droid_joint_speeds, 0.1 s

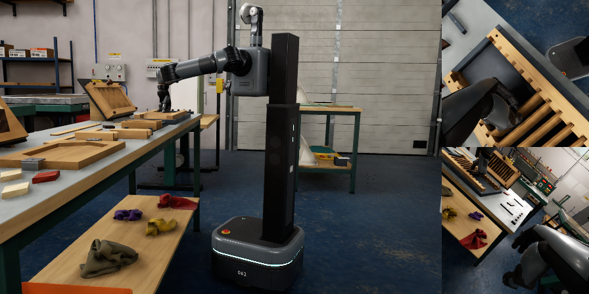R joints -16 54 43 121 85 -93 -23, 402 -482 994, 0 1 -100, 87 50 1, 52, tips 17 12 124, 27 81 125, 6 81 125, -16 81 121. L joints 63 46 -62 99 76 -97 -9, 533 150 892, -24 64 -73, -23 70 68, 1, tips 17 -38 123, 24 -56 124, 6 -55 125, -14 -43 56. Torso joints 619. Base. Camera -727 1844 1051, 46 -87 -17, -88 -47 2

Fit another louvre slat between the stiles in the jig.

[0.00, 0.00, 0.00, -0.01, 0.00, 0.00, 0.00, 0.45, 0.000, 0.000, 0.000, 0.000, 0.000, 0.000, 0.000, 0.000, 0.000, 0.000, 0.000, 0.000, 0.02, -0.02, 0.00, -0.01, 0.01, -0.02, 0.01, 0.98, 0.005, 0.009, 0.001, 0.000, -0.018, 0.001, 0.000, -0.017, 0.002, 0.000, 0.000, 0.000, 0.000, 0.000, 0.000, 0.00]
